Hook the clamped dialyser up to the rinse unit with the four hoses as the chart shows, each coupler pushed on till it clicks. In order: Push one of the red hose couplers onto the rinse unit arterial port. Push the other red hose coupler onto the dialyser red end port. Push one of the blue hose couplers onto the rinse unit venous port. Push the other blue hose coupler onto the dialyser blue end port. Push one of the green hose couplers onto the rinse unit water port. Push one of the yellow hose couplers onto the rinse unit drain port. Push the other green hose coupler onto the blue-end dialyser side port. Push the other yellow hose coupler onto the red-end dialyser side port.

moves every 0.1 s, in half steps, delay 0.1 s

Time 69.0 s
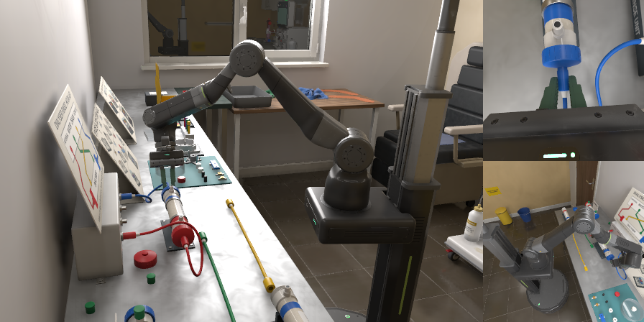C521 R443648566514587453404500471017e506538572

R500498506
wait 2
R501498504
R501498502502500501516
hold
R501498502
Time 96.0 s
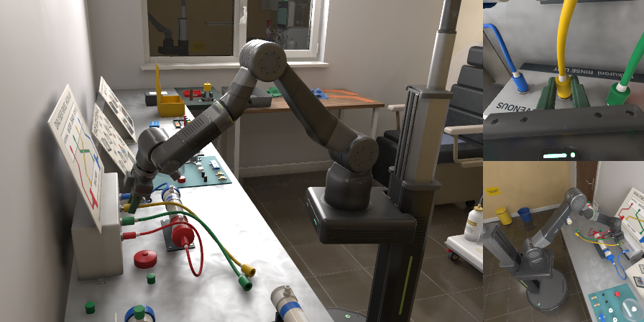C521 R422645526462592514529526408023e514535532

R474500490
R472498490
R468498489496498507500
R467498491
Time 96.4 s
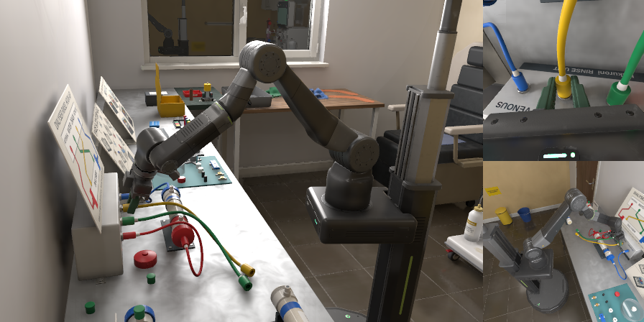C521 R421645526463592514529526408023e514536531

R467498491
R496502499500500500500
hold
hold
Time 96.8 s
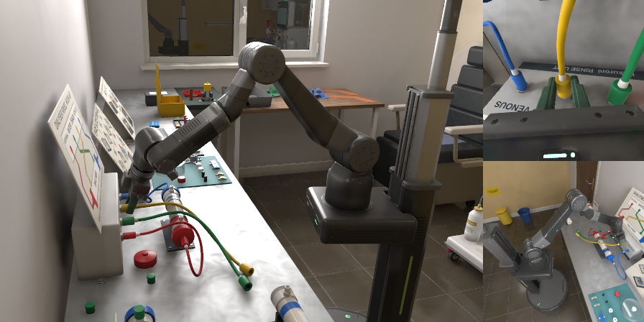C521 R420645526464592514529526408023e513536531

hold
hold
hold
hold
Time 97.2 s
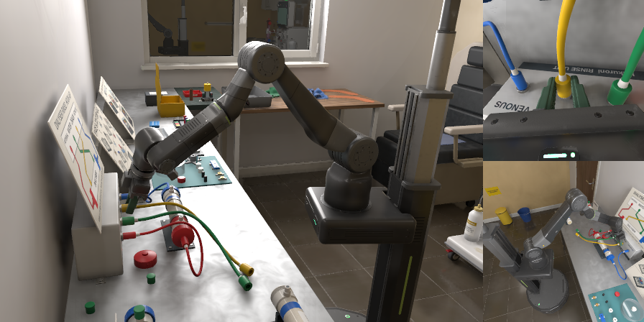C521 R420645526464592514529526408023e513536531

R498504499
R500504500
R504504501
R506504502
R508502502
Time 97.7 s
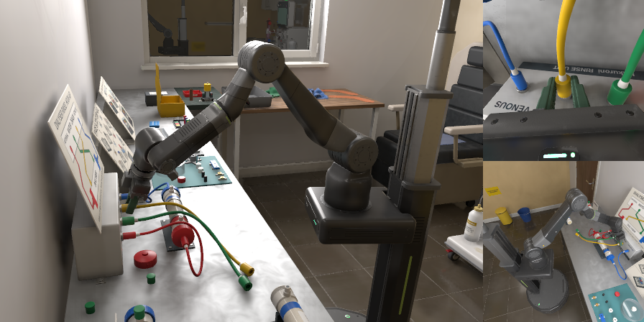C521 R420645526463592514529526408023e514535531

hold
hold
hold
hold
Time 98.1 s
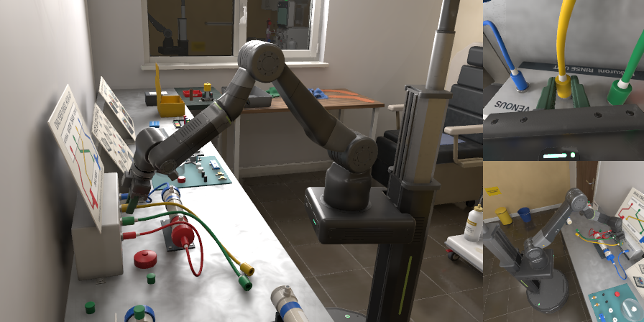C521 R420645526463592514529526408023e514535532

R504502501
R502502501501500498516
hold
hold
hold
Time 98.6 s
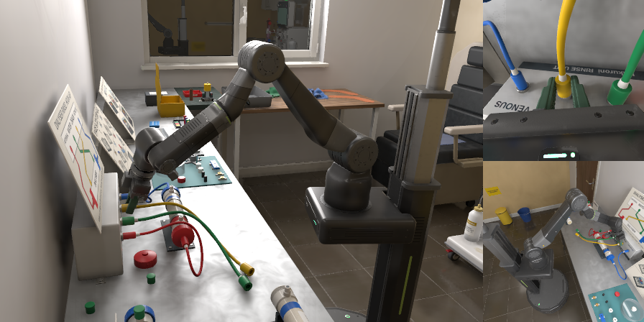C521 R420645526463592514529526408024e514535532

hold
R508484500
R518470497500500500506
R531456492500498500500
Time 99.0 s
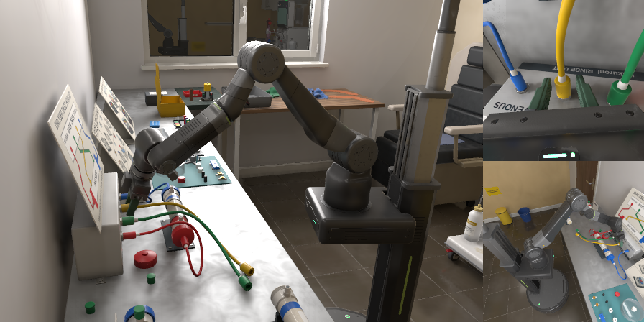C521 R421644526463592514529526408039e514535532

R544450485501494496500
R557456475499478487500
R566470467500464477500
R572480460499454473500
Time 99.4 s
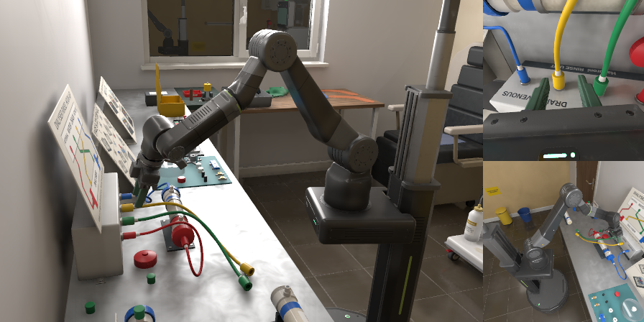C521 R429635522466593512537525410045e522527532

R577484455497450472500
R582486455495448474500
R582488455492448477500
R580492454488446478500
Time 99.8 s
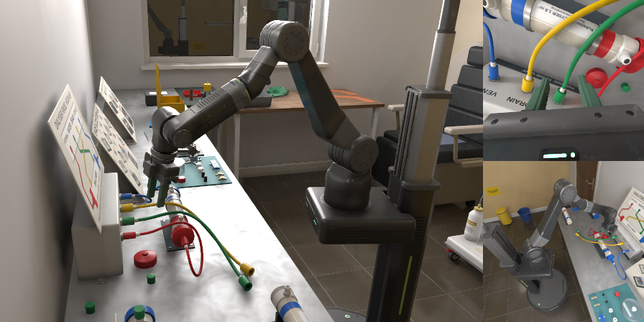C521 R445631513482598501569514429045e529521532

R578494453485446479500
R575500455482446482500
R575502455481448486500
R575506457479448488500
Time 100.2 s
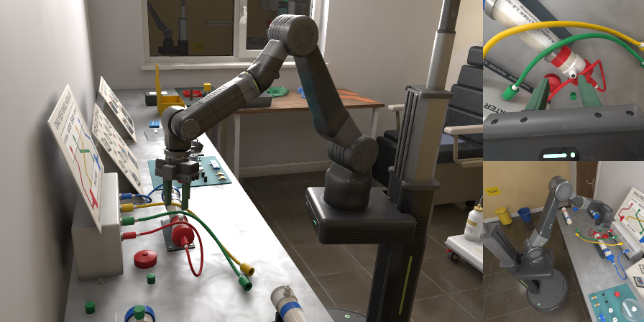C521 R461631503499599487592496461045e534518532

R577510457476448489500
R575516457473450492500
R573518456470450496500
R570520458468452497500
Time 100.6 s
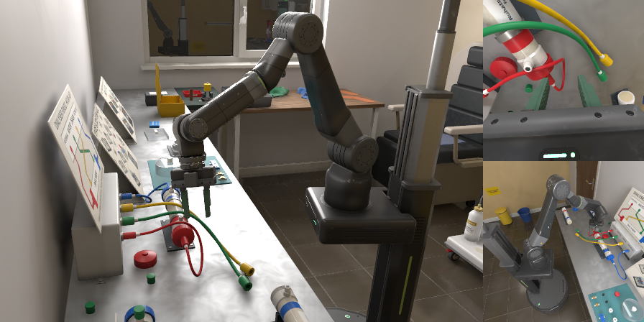C521 R477633493513595473599486500045e537516532

R570520458467452499500
R568522459464454502500
R565526460463458504500
R556536464472468504500
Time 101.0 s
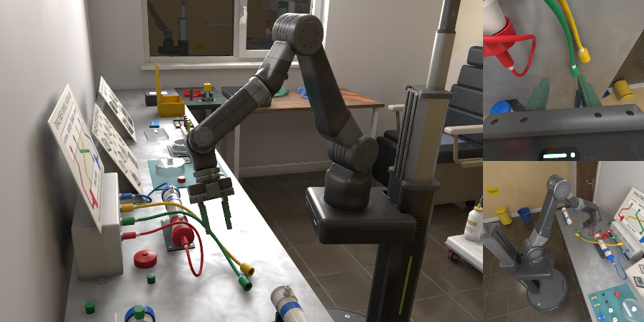C521 R492638484526587458592491537045e536517530

R545544467480478503500
R530542475489490501500
R516534486496498501500
R507518496
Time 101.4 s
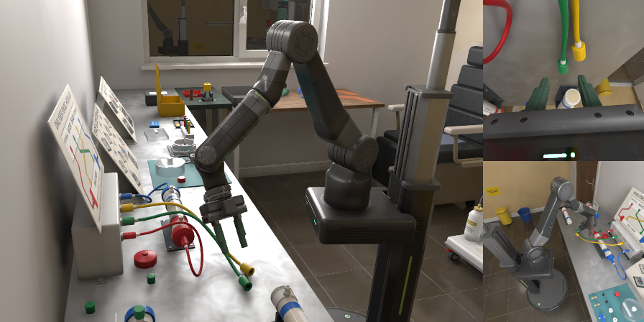C521 R501646476532580450585500553045e532522525

R504504501
hold
hold
hold
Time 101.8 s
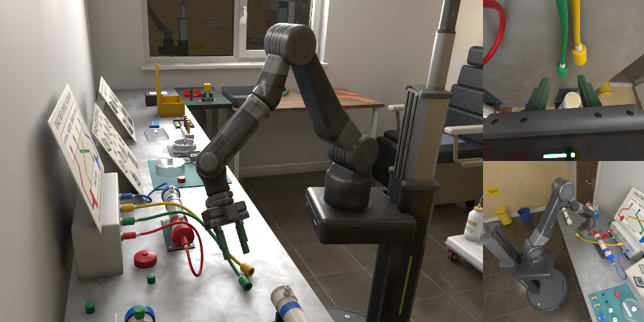C521 R502649476532580449585500553045e531523524

hold
hold
R501496502
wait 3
R505506497501502502500
